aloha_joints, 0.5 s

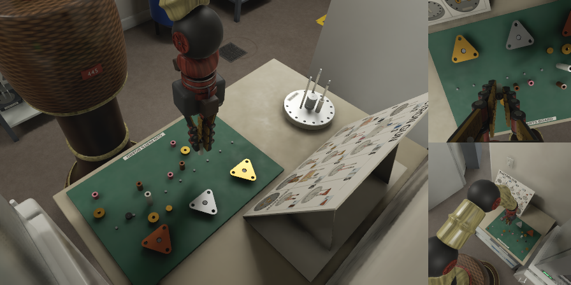R joints -6 27 39 85 0 28 16, 594 57 110, 0 0 -100, -18 -98 0, 10. Torso joints 411. Base. Camera 935 -236 666, -45 44 -78, 68 73 2
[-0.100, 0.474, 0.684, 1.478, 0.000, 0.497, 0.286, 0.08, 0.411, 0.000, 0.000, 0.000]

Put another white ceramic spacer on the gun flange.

[-0.284, 0.490, 0.621, 1.416, 0.004, 0.614, 0.579, 0.00, 0.411, 0.000, 0.000, 0.000]
